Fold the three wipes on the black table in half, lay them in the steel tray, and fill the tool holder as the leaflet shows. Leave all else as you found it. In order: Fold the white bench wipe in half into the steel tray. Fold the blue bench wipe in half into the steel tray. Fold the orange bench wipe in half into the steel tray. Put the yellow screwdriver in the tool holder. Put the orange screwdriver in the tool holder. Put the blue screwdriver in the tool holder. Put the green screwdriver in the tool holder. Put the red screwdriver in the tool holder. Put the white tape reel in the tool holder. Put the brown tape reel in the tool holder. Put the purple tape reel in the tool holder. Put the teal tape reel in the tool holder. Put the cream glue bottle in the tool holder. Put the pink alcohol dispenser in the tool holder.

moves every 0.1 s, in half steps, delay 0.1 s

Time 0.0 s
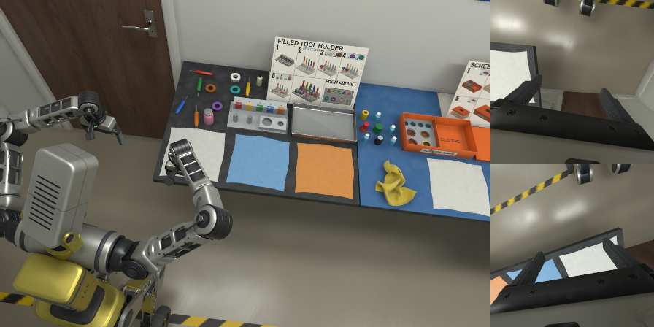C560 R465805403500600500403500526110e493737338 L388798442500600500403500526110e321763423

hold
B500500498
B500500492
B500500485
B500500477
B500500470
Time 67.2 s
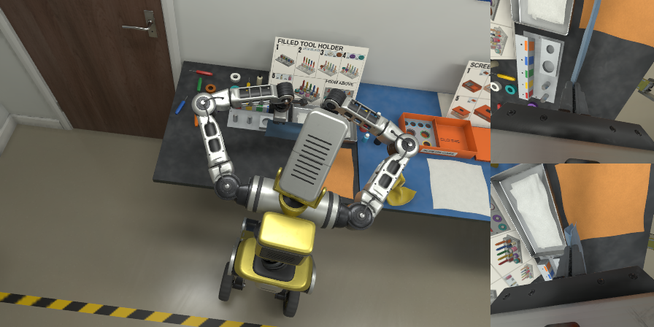C560 R601803468502599516489516402003e656763418 L556803474501599516489516402003e484758454

R559500548512500498500e520502484 L557500549512500498500
R555502553513500497500 L555502553512500498500
R554504557513500497500 L552504555513502497500
R552506558514500499500 L550506560514502499500
R552506558514500499500 L550506560514500499500
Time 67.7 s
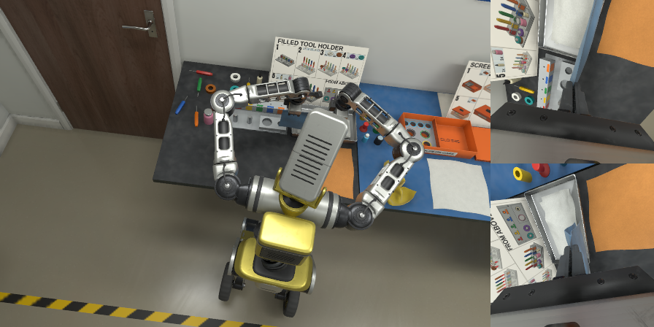C560 R616803483503596527489527404003e660765415 L571804489503596527489527404003e500759457

R552506558513502497500 L550506560516500497500
R550506560513502497500 L549506561516500497500
R549506558514500499500e501506502 L547506562513500497500
R549504558514500499500 L549506561513500497500
R547504555513500497500 L545504556514500499500
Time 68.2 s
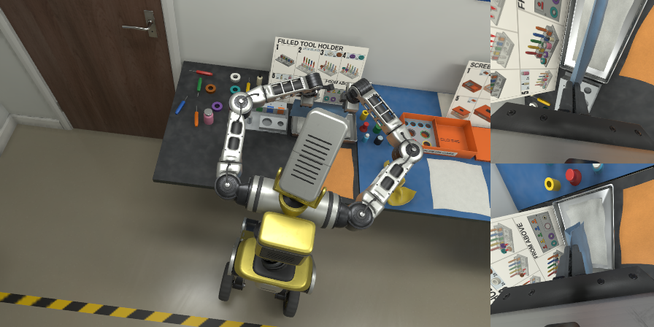C560 R630805500505592539489539409003e661768416 L585805505505592538490539408003e516761457

R542504549512500498500 L541504551513500500500
R535504541512500498500 L532504543512500498500
R528502531509500498500 L525504534509500498500
R516500520504500499500 L516500523
R510500512503500500500 L508500514503500500500
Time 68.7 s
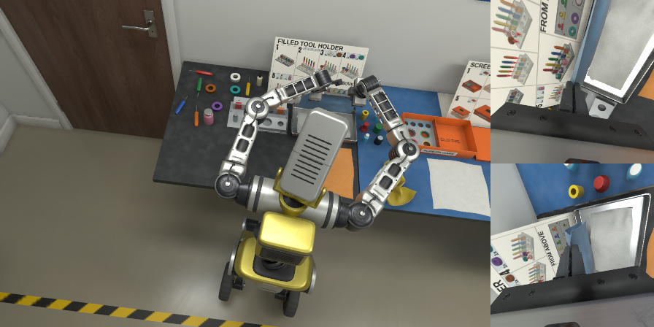C560 R639806510506589546490546412003e659771418 L594806515505589546490546412003e529765454

L503500507
R501500502
hold
hold
hold
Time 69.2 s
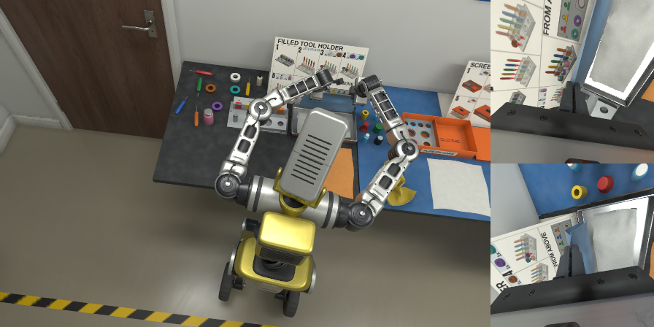C560 R639806511506588546490547412003e659771418 L594806516505588546490547412003e530765454

hold
hold
L497500500
hold
hold
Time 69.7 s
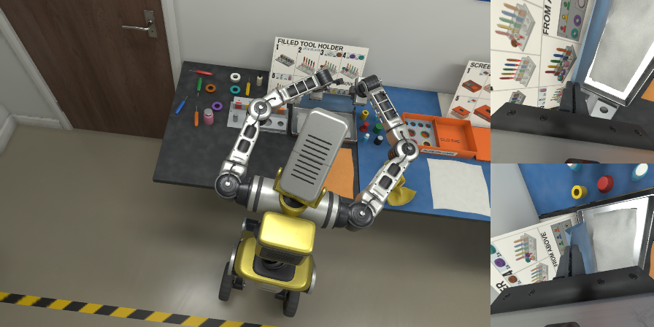C560 R639806511506588546490547412003e659771418 L594806516505588546490547412003e530765454

hold
hold
hold
hold
R501504502 L501502502
R504508505 L501506504
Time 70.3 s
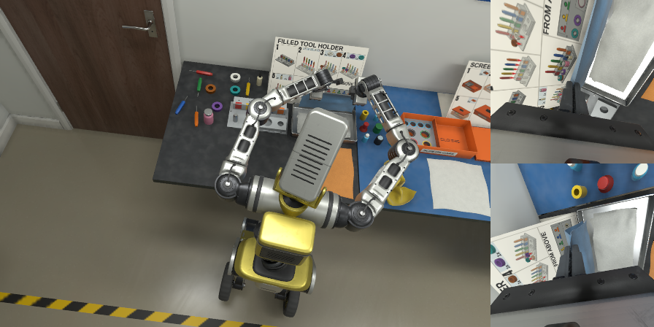C560 R639806511506588546490547412003e659771418 L594806516505588546490547412003e530765454

R505514509 L502514509
R504518512 L504518512502500499500
R504522512 L504520512
R503524507 L503522507
R503526503 L503526503
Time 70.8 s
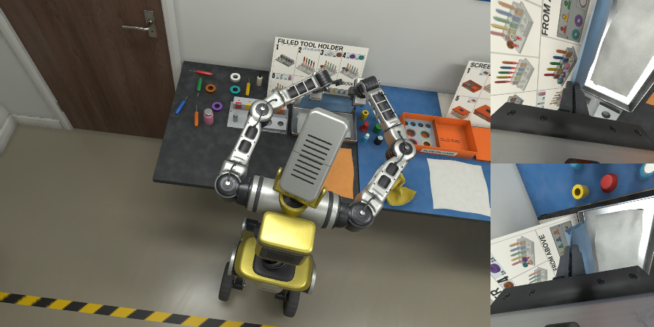C560 R640812513506588546490547412003e658774419 L595811519506588547490547412003e532768454

R500524500 L500526500
R499524493 L499524493
R499522486 L499522486
R499522480e519504485 L497522480
R496520475e521500481 L496520475
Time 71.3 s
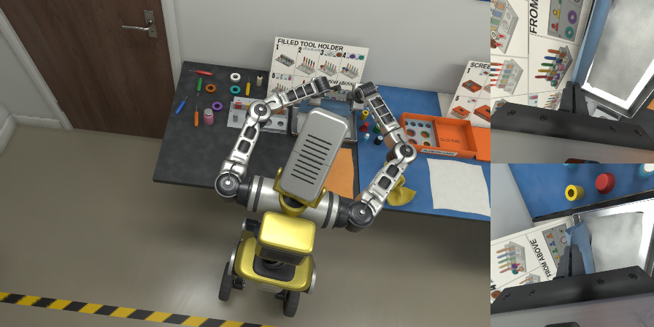C560 R640818511506588546490547412003e661776417 L595818516506588547490547413003e529770456

R496520473 L496520473
R497522471 L495522471
R496524470 L496524470498500501500
R496524470 L496524470
R498524468497500500500 L496524470497500500500
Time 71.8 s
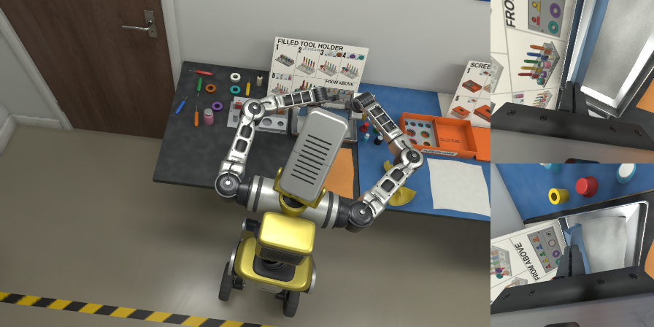C560 R639824503506588547490547412003e667778412 L594824508505588547490547412003e524771457

R496524470 L496524470497500500500
R497526471496500501500 L496526473496500501500
R497528471 L496528473
R497530471496500501500 L496528473496500501500
R497528474 L496528473
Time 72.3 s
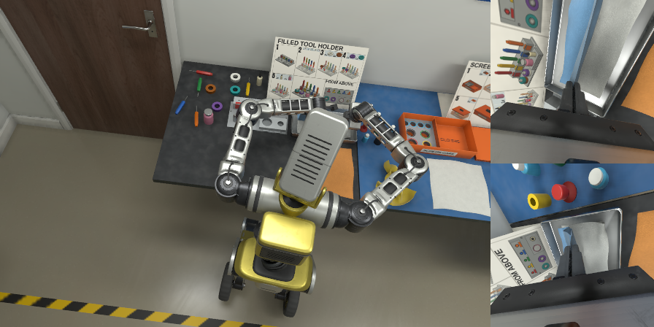C560 R638832494505590544490544411003e670781407 L593832500505590544490544411003e521773458

R498526476496500501500 L497528474496500501500
R498528476496500501500 L497528477496500501500
R497526477494500499500 L498526478496500501500
R497524480494500499500 L497524480496500501500
R499524483496500501500 L498524481496500501500e500502500
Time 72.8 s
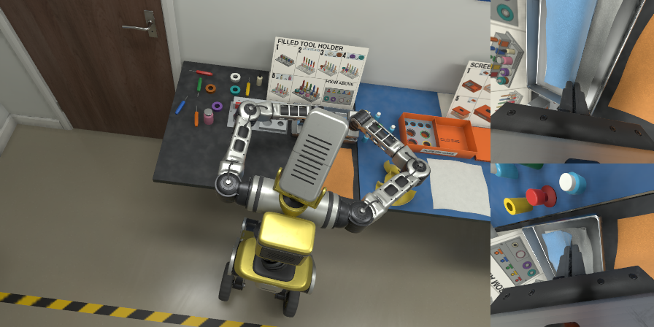C560 R637839488505592540489540409003e672783405 L592839493505591540489541409003e520776459

R499522483496500501500 L497522484496500501500
R500514487 L498514488496500501500
R499508493497500500500 L499508493
L500504497
R500502500
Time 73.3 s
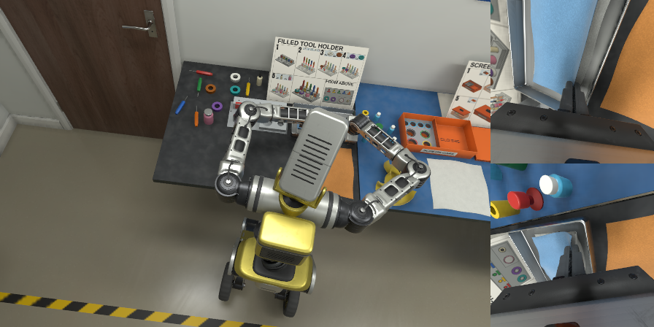C560 R637843485505593537489537408003e673785404 L592843491504593538489538408003e520776459

hold
hold
R500500500500500500514 L500500500500500500514
R500500500500500500511 L500500500500500500511
hold
hold
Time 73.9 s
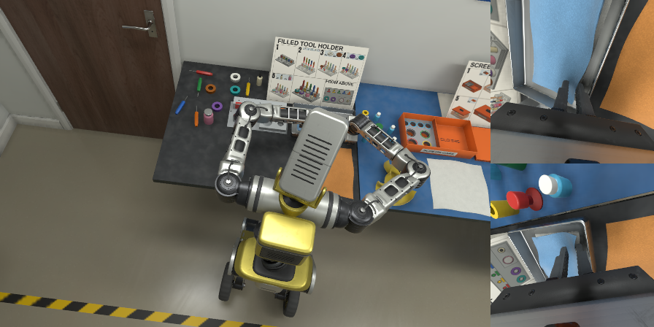C560 R637843485505593537489537408014e673785404 L592843491504592538489538408014e520776459

hold
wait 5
R500496500 L499496498
R499494498 L499494498
R500488497 L500488497
R501484494e505488496 L499484496
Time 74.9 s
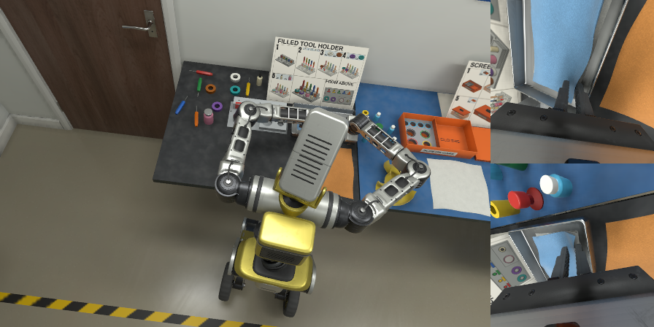C560 R637841485505593537489537408014e673784404 L592841490504593538489538408014e520776459

R499480493e503484495 L499480493e497492500
R498476491498500501537 L500476490497500500537e494490499
R497472487496500501500 L497472484494500499500e494484499
R497468480494500502500 L497466480493500501500
R496464470488500502500 L498464468488502502500
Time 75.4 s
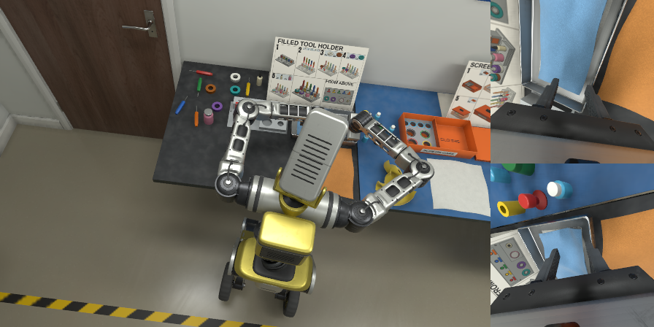C560 R636834481504594535489535407051e674780402 L592834487504594535489535407051e518772459

R500460464486500501500 L500460464484500503500
R500462464484500503500 L498462466484500503500
R499468467484500503500 L499468467484500503500
R498476478488500502500 L498478476488500502500
R499488486493500501500 L499486486494500502500
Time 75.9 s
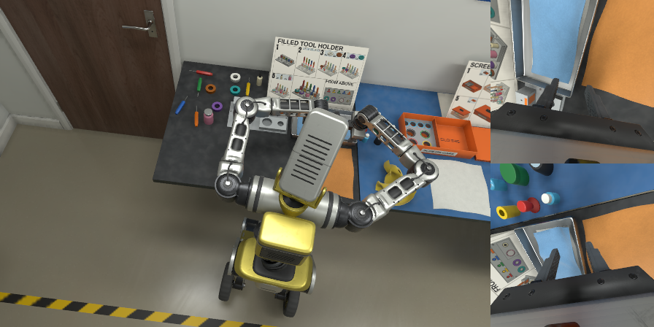C560 R636825473502597522489522403051e675776400 L591825478503598522489522403051e518768458

hold
R499498498
hold
hold
R499504493 L501502492499500498500
R499506483497500500500 L499506483497500500500
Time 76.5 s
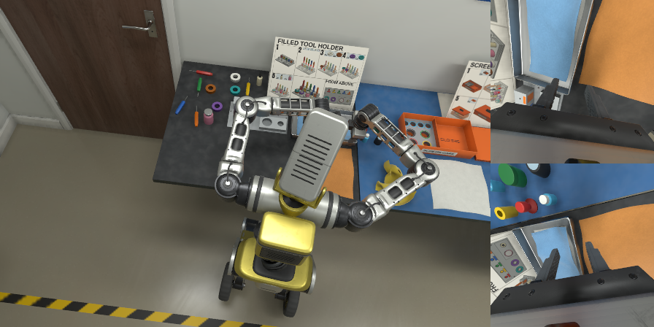C560 R636824472502598521489521403051e675776400 L591824477502598521488521403051e518768458

R499510467493500501500 L496510467493500501500
R497516451490500500500 L497516451490500500500
R495520437487500500500 L496520434488500502500
R495524427486500501500 L494524423487500503500
R493526421484500503500e516506466 L495526420486500501500
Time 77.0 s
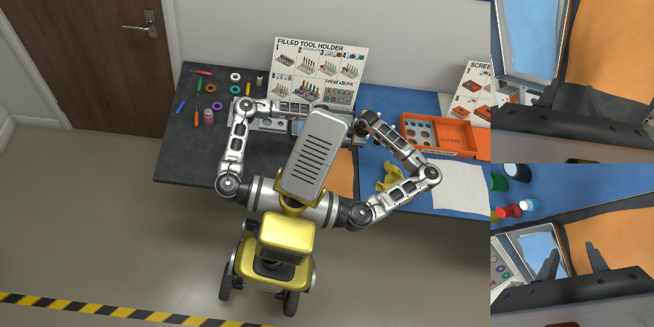C560 R635828459502599513489513401051e679778394 L590828464502599513488513402051e517770459

R494528423486500501500e517502463 L494528423486500501500
R494532435488500502500 L495532433486500501500
R496536447488500502500 L496536444488500502500
R497540464 L497542464493500501500
R498542481496500501500 L498544481
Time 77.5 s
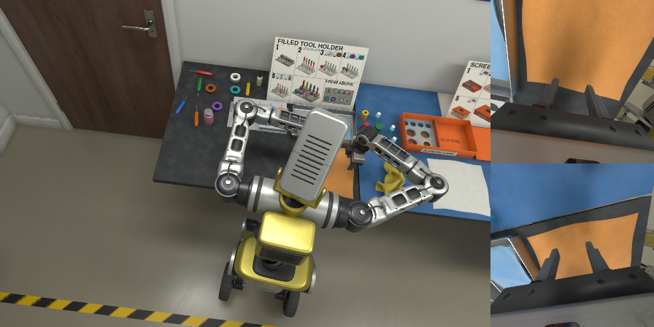C560 R634837441500600502488502401051e682780387 L589837446501600501488501401051e518775459

R499542493 L499540493
R500536497 L500534497498500501500
R500524500 L502522499
R500514500 L500514500
hold
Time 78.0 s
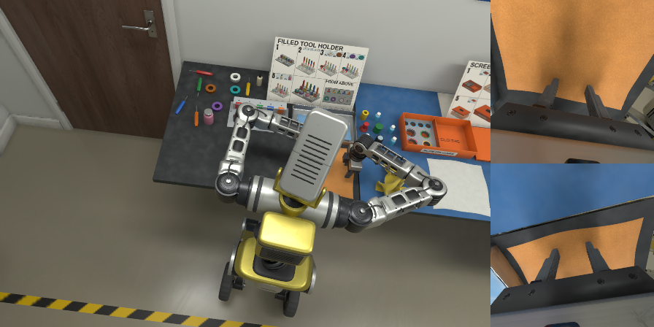C560 R633846439500600500488500401051e682783387 L589846444500600500488500401051e519780459

hold
hold
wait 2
R500502500 L501502502
R500506500 L501504502
R500508500 L500504500
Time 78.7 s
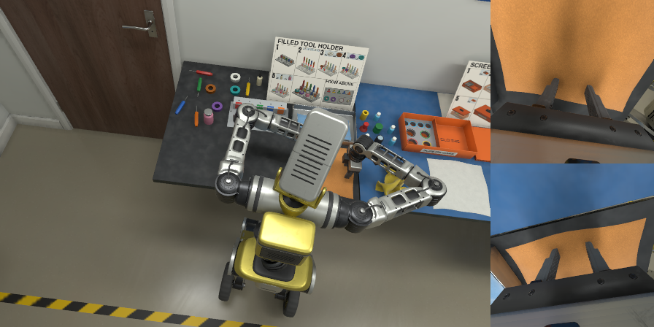C560 R634847439500600500488500401051e682784386 L589847444500600500488500401051e519780459

R500508500
R500506500 L500504500
R500508500 L500506500
L500506500
R500506500 L500506500
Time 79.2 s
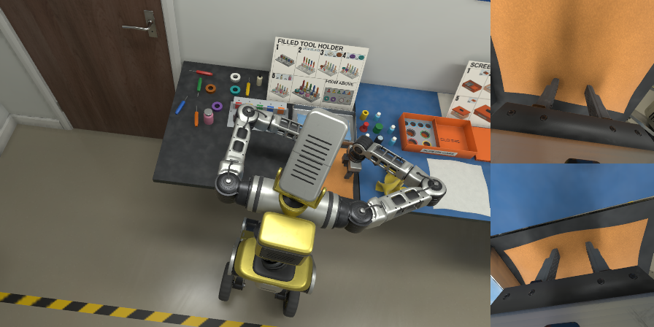C560 R634848439500600500488500401051e682784387 L589848444500600500488500401051e519780459

L500508500
R500506500500500500492 L500508500500500500492
L500506500
hold
R500508500
hold
R500506500
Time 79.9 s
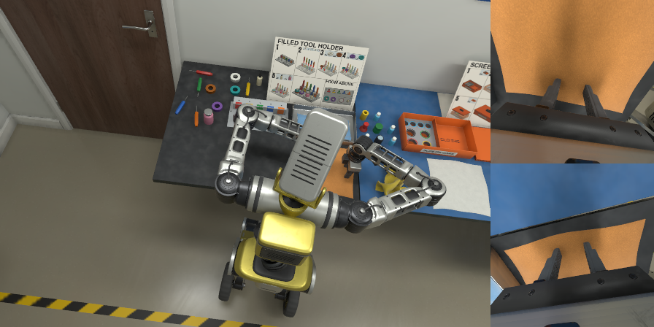C560 R633848439501600500488500401044e682784387 L589848444500600500488500401044e519780459

R500506500500500500495 L500504500500500500494
hold
R501506502500500500492 L500506500500500500494
hold
R501506502500500500494 L500506503500500500493
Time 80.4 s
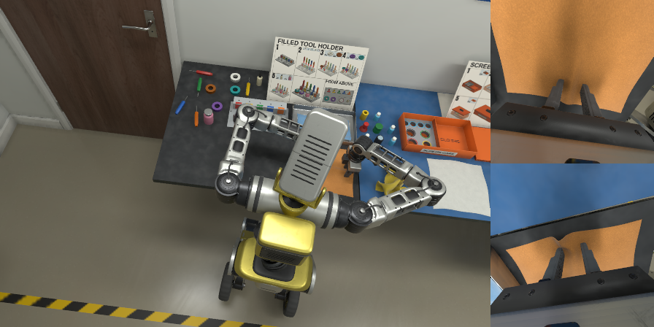C560 R633848439501600500488500401033e682784387 L589848444500600500488500401033e519780459

R500508500
R500508500500500500493 L500506503500500500494
hold
R501506502500500500494 L500506500500500500493
hold
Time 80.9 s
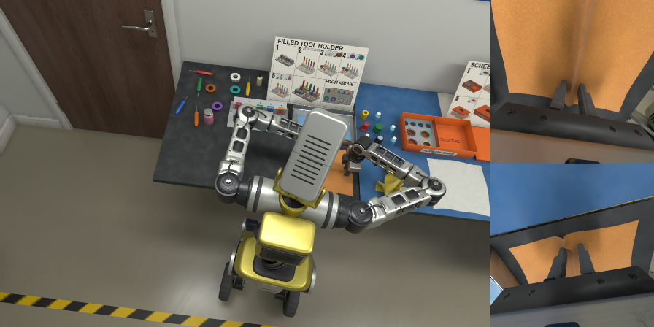C560 R633848439501600500488500401017e682784387 L589848444501600500488500401016e519780459

R501506502500500500493 L498506501500500500494
hold
R500506500500500500497 L500506503498500501496
hold
L500508500
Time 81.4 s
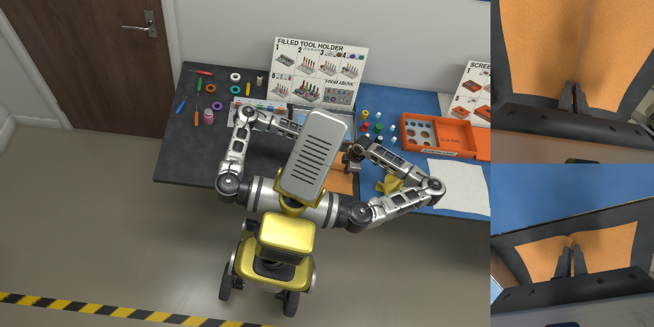C560 R633848439501600500489500401007e682784387 L589848444500600500488500401005e519781459

R500508500 L500508500500500500495
L500506500
R500506500
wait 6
L499508498
hold
hold
L499506498
R500508500
L499508498
R500506500
hold
hold
hold
L499506498
hold
L499508498
hold
hold
hold
R500508500
hold
hold
hold
R500506500
hold
hold
hold
R500508500
hold
hold
R500506500
hold
hold
hold
hold
L499506498
hold
hold
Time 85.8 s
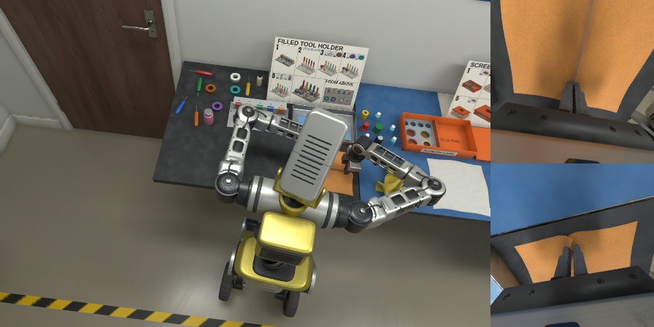C560 R633848439501600500489500401007e682784387 L589848444501600500488500401003e519781459

L499508498
hold
R502508499
L499506498
hold
R500506500 L499508498
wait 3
L499504498
R502502499 L499502498
R502496499500500503500 L499496498
R502488499500500503495 L499488498
R500480500 L500480500
R500476500 L497476500501500502500
R500472500 L497472500
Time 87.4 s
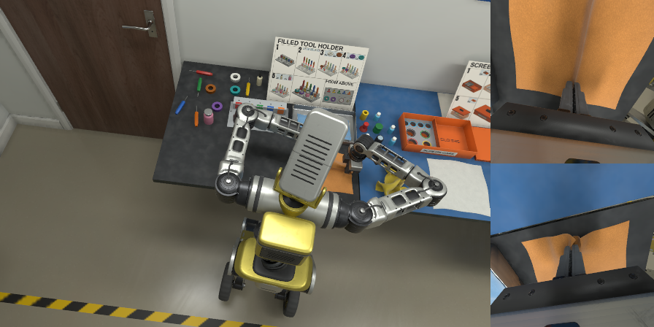C560 R633845439500600500489500401003e682783386 L589845444500600500488500401003e519778459

R502466499 L500466500
R503460500 L500460500
R501456502 L500456500
R500452500 L500452500
R502448499 L498448501
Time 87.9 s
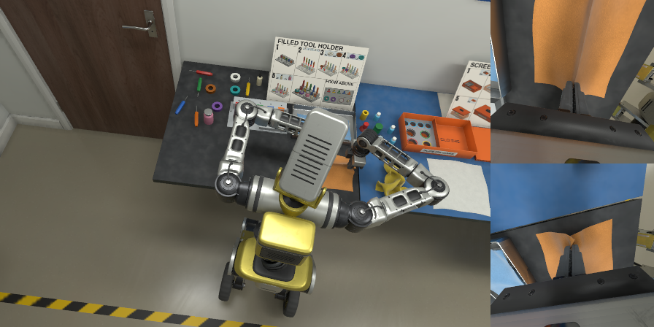C560 R634834439499600500489500401003e682779386 L589834444500600500488500401003e518773459

R502448499 L500448500
R501448502 L500448500
R501450502 L500448500
R500450500e495476504 L499448498
R500450500 L499450498
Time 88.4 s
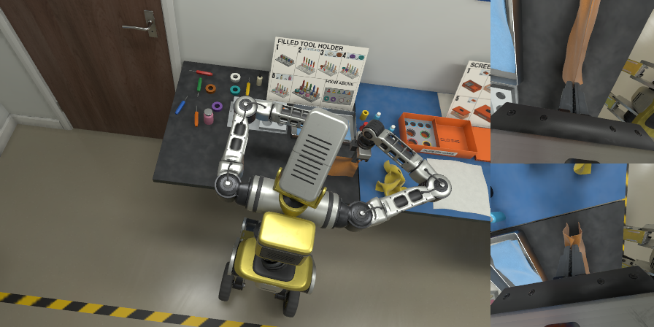C560 R634819439499600500489500401003e682774386 L589819444500600500488500401003e518765457

R503450500 L498452501
R503458500 L500458500
R500466500 L500466500
R500478500 L498478501
R501488502 L498488501
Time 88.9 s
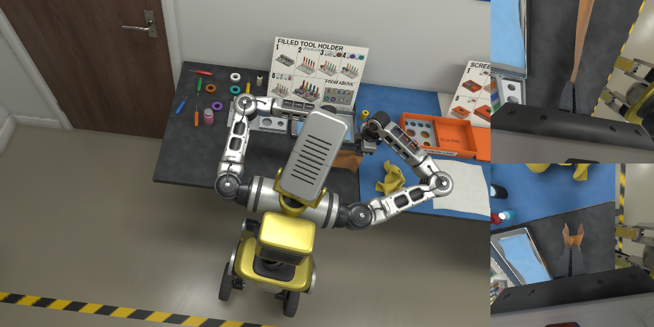C560 R634807439499600500489500401003e681770387 L589807444500600500488500401003e518761456

R501494502
L500498500
hold
hold
hold
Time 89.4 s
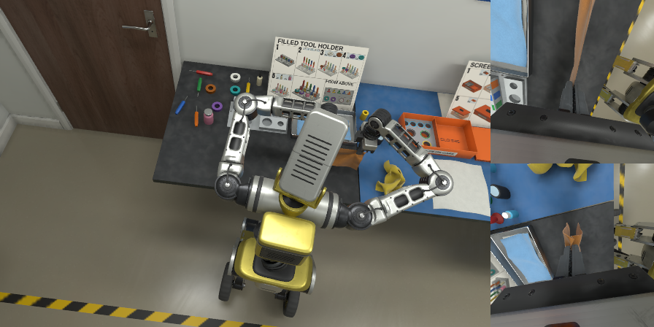C560 R634806439499600500489500401003e680770387 L589806444500600500488500401003e518760456

hold
hold
hold
hold
hold
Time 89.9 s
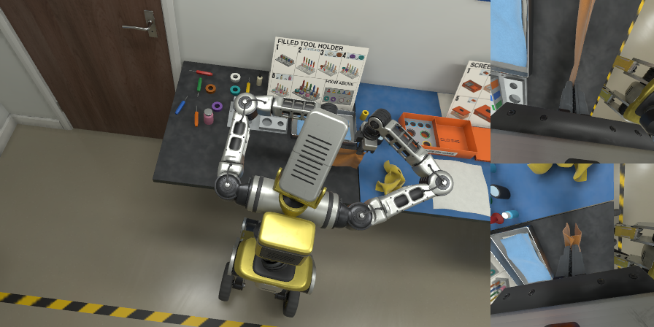C560 R634806439499600500489500401003e680770387 L589806444500600500488500401003e518760456

hold
hold
hold
hold
hold
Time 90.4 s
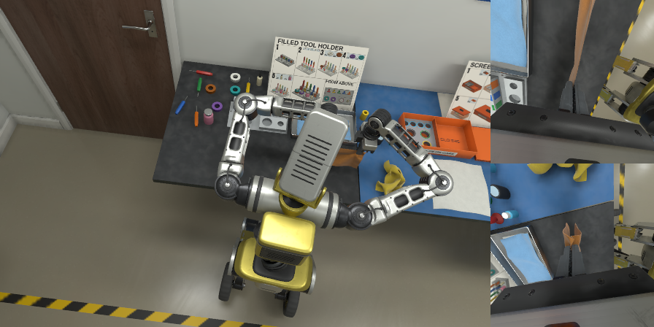C560 R634806439499600500489500401003e680770387 L589806444500600500488500401003e518760456

hold
R501500504 L499500506
R503498510502502499500 L499498511501500502500
R503498520504502499500 L500498523503500500500
R502496532504500499500 L502496532507500499500
R505494545507500499500 L502494544508498501500
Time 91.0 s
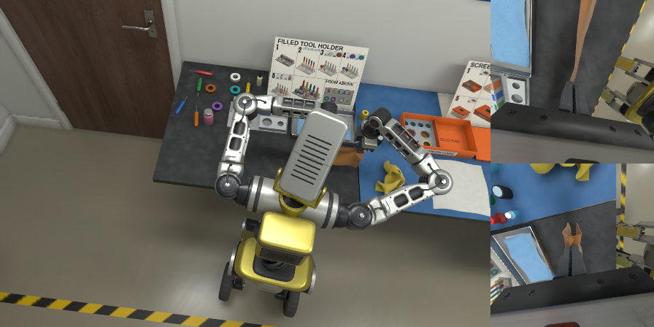C560 R634806443499600502488502401003e679770390 L589806447500600501488502401003e518760456

R505492555510500497500 L502490557510500500500
R505490563513500497500e484488528 L504490566512500498500
R507490569513500497500e483488529 L504490572513500500500
R508492571513500497500e483492529 L505492573514500499500
R506494572513500497500 L505494573514500499500
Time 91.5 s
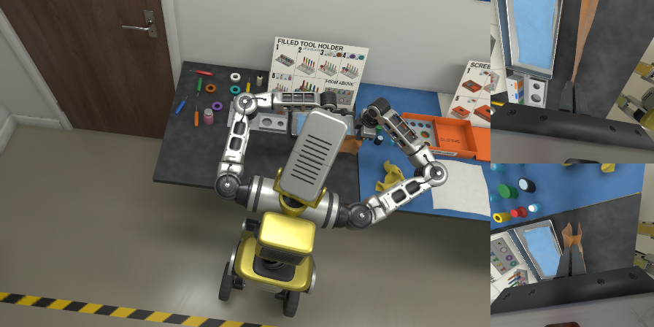C560 R635804459501599511488511401003e675768397 L590803464501599511489511401003e519759455

R508496573516500497500 L503494574514500499500
R508498573516500497500 L505498576516500497500
R508502573516502497500 L505502576517500499500
R509504575517502496500 L505504576517500499500
R509504575517500496500 L505504576517500499500
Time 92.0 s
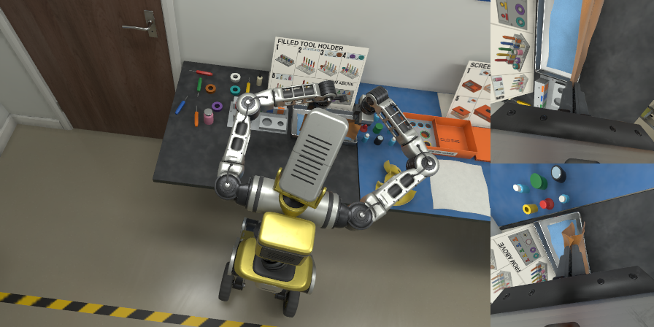C560 R637803479503597524488524404003e670768406 L592803484503597525489525404003e521760455

R509504575517500496500e477498529 L505506576517500499500
R509506575517500496500 L505506573517500499500
R509504572516500497500 L504506572517500499500
R508504568516500497500 L504504569516500497500
R507504563516502497500 L503504564514500499500
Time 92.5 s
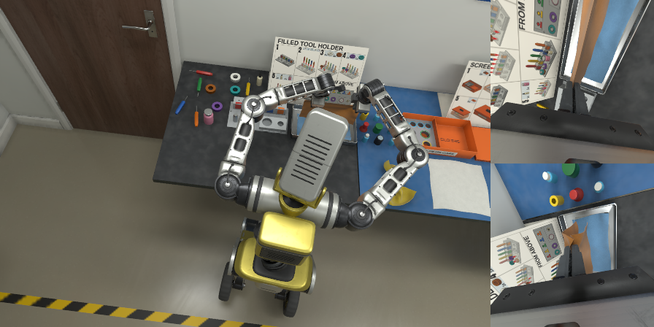C560 R639805499504593538489538408003e663770414 L594804504504592538489539408003e526763455

R507504551513502497500 L501504553513500500500
R507502541509500498500 L501502540510500500500
R506500526507500499500 L500500528507498499500
R504502515 L499500518
R503500507 L499500508503500500500
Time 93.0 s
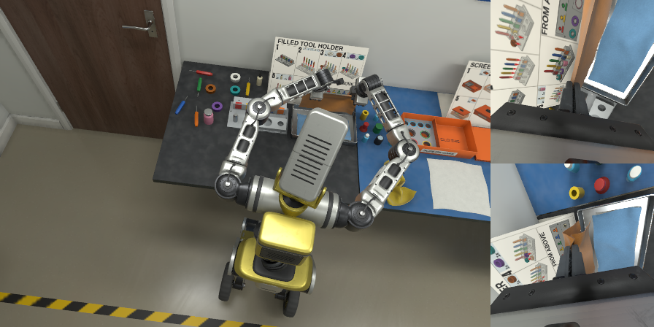C560 R639805510505589546489546412003e659771418 L594805515505589546490546412003e530765454

hold
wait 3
R503500500
hold
hold
R504504502502500499500 L498504504
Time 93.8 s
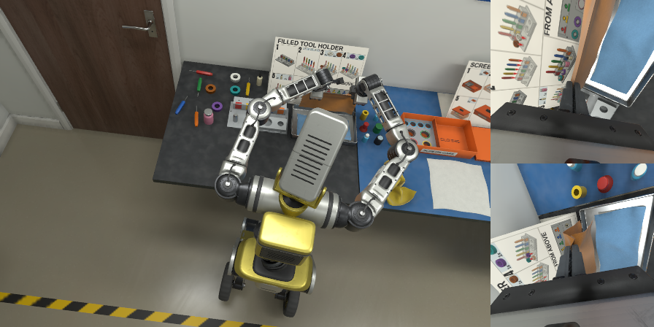C560 R639805511505589546489546412003e659771418 L594805516506588546490547412003e529765454

R504506505 L499508506
R506512508 L502514509
R506518511502500499500 L502520512501500502500
R506522511 L502524512
R503524507 L500524510
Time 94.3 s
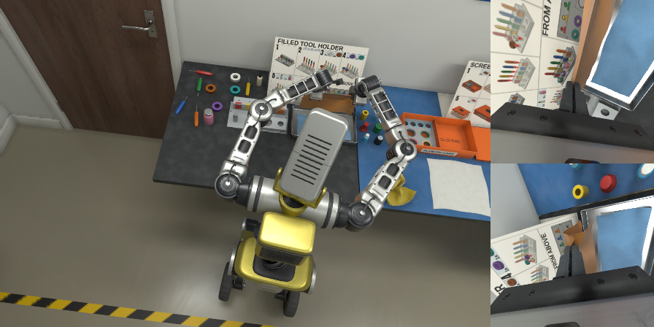C560 R640809513505588547490547412003e658773419 L595809518505588547490547412003e531767454

R504526505 L499526506
R503526500e505504496 L500526500
R502526493 L498524494
R502522486 L497524487
R501522479 L495522481
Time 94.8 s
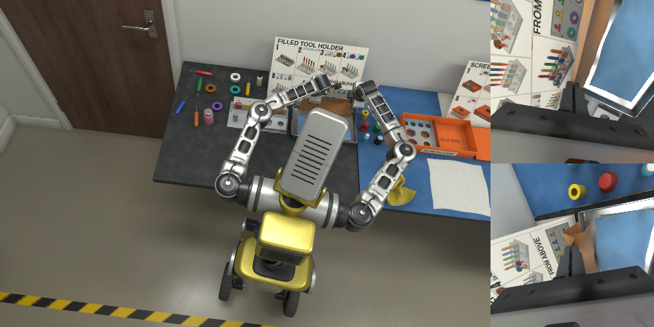C560 R640816512505588547490547413003e660775418 L595816517505588547489547412003e530770455

R500522474 L493522475
R499522470 L495522471
R499522470 L495522471
R501524469499500498500 L495522471498498501500
R498526468 L493524469
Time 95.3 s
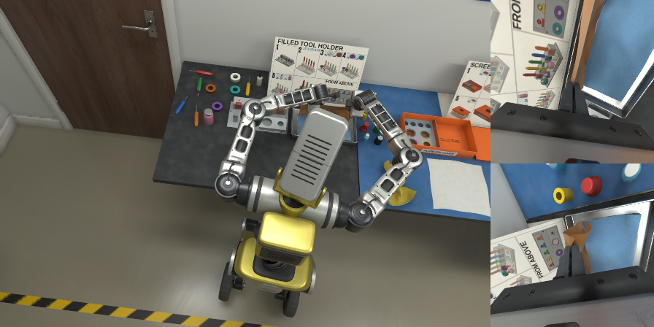C560 R639822504506588547490547412003e666778413 L594822509505588546490547412003e524771457

R499526467497502500500 L495526468498500501500
R499524467 L493526469498500501500
R499524470497500500500 L493526469497500503500
R499528470497500500500 L493526469
R499528470496500501500 L495528471496498501500
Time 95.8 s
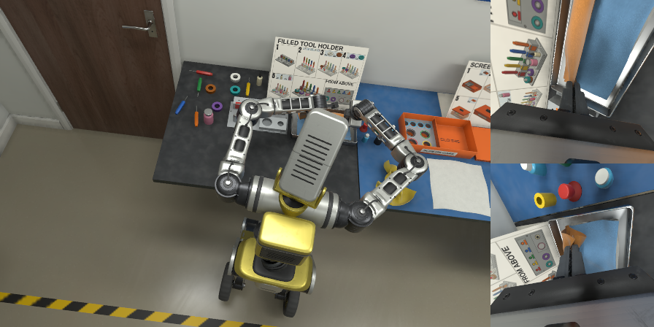C560 R638829496506589545490545411003e670781408 L593829501505589545489545411003e521772458

R499528470496502501500 L495528471496498501500
R500528472494502499500 L493528472496500501500
R500528472 L494528474496500501500
R500526474494500499500 L495526478496500501500
R501526479e505500491 L495526478494500502500
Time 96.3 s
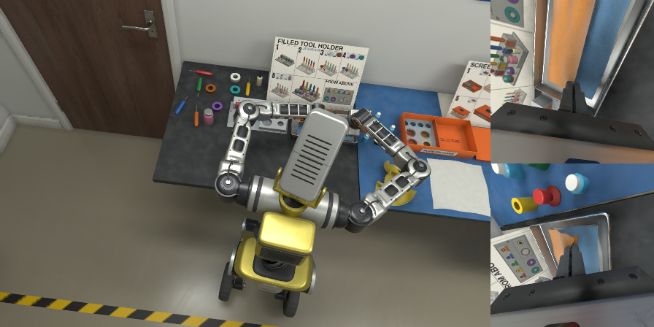C560 R637836488505591541490541410003e673783405 L592836494505591541489541410003e519775459

R501524482496500501500 L495524481494498502500
R501520482496502501500 L496522483496498501500
R502516486 L497516487
R502510490497500500500 L497510493498500501500
hold
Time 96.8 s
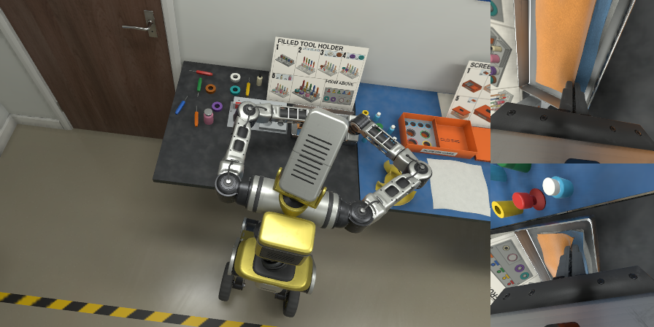C560 R637841484504592538489539408003e674784403 L592841490504592538489538408003e519777459

L496502498498500501500
L497502500
hold
hold
R503502500499502498515 L497500500500500500514
R503500500499502498511 L497500500500500500512
